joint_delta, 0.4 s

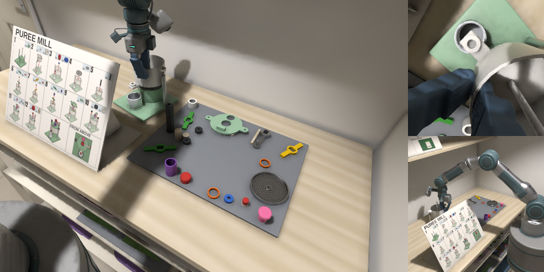R joints -21 45 80 -1 55 88, 637 228 130, 0 -1 -100, 92 40 0, 3. Torso joints 234. Base. Camera 113 -322 546, 64 36 -68, 54 -84 6

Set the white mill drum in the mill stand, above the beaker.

R500500503501495500497 B500500500
